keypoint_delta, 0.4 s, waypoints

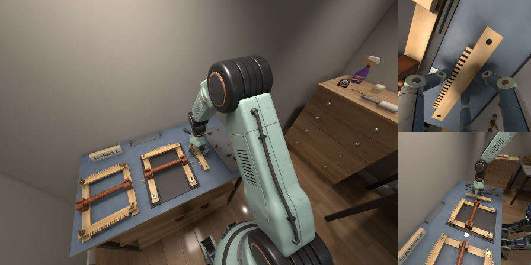R -5 675 469, 0 100 0, 91 0 42, 42, tips 0 -35 147, 20 15 145, -22 15 145. Base. Camera 710, 0 74 67, 100 0 0

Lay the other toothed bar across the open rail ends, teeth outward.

R490448485516500500484501497t500509498i498492498m501494499 B500500500
